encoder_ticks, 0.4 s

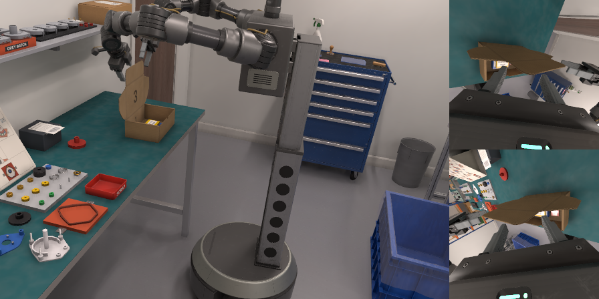R joints 99 33 -101 87 -48 28 -22, 604 -107 298, 2 64 -76, -3 -76 -65, 71. L joints 105 30 -112 83 -40 37 -24, 613 112 300, -3 -64 -77, -4 -77 64, 70. Torso joints 850. Base. Camera 21 1706 791, 8 -90 -44, -98 -14 11
3179,2423,903,3040,1505,2363,1800,71,3241,2388,772,2988,1596,2465,1776,70,850,0,0,2048

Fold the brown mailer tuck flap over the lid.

3162,2422,900,3037,1513,2353,1791,71,3224,2387,769,2983,1604,2459,1768,70,850,0,0,2048
